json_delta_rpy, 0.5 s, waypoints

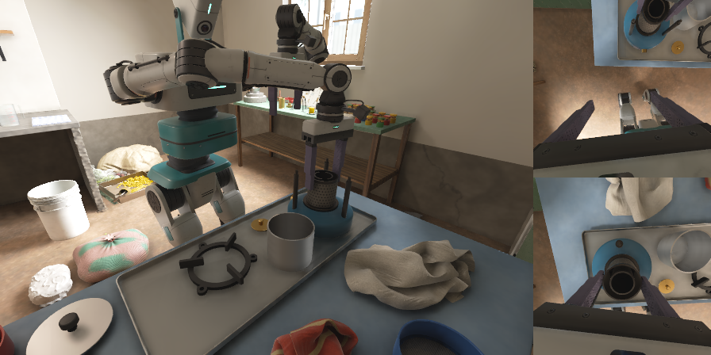R 572 -6 128, 0 -1 -100, -36 -93 0, 82. L 350 127 278, 0 0 -100, 0 -100 0, 128. Camera 834 -571 422, -57 70 -43, 78 63 0

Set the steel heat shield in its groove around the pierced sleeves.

{"right": {"position": {"x": -0.1, "y": 0.0, "z": 17.0}, "grip": 0.74}, "left": {"position": {"x": 0.0, "y": -0.2, "z": 0.1}}}
